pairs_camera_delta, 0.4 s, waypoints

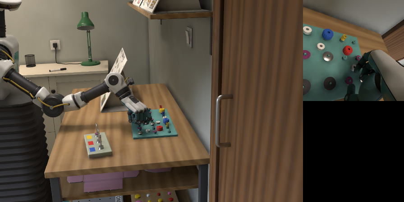R -52 106 1513, 3 95 31, 88 12 -46, 15, tips 17 26 107, 17 68 108, 6 44 75, -10 40 66, -22 39 59. Base. Camera 594, -3 -95 -30

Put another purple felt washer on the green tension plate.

position x=+1 y=+18 z=+5 rotation rx=+0.1 ry=-0.3 rz=-0.1 grip=-1 thumb thumb_x=+0 thumb_y=-1 thumb_z=+0 index index_x=+0 index_y=-1 index_z=+0 middle middle_x=+0 middle_y=+0 middle_z=+0 ring ring_x=+0 ring_y=+0 ring_z=+0 little little_x=+0 little_y=+0 little_z=+0 | base forward=+0 left=+0 turn_left=+0.0
